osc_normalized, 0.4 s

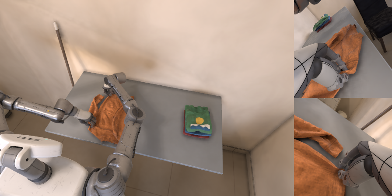R 756 60 15, -1 -4 -100, 18 98 -4, 0, tips 19 50 130, 25 63 134, 7 61 133, -11 60 131. L 470 102 15, 1 -9 -100, -17 98 -9, 0, tips 18 -48 131, 25 -63 134, 6 -60 133, -11 -60 131. Base. Camera -42 -404 1104, 60 13 -79, 22 -97 1

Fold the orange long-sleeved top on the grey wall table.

[-0.003, -0.011, 0.004, 0.000, 0.000, 0.000, 1.00, 0.000, 0.007, -0.005, -0.002, -0.010, -0.002, 0.000, 0.000, 0.000, 0.000, -0.015, 0.000, 0.000, -0.009, -0.005, 0.000, 0.000, 0.000, 0.99, 0.000, -0.012, -0.003, 0.000, 0.000, 0.000, 0.000, 0.000, 0.000, 0.000, 0.008, 0.000, 0.000, 0.000, 0.000]
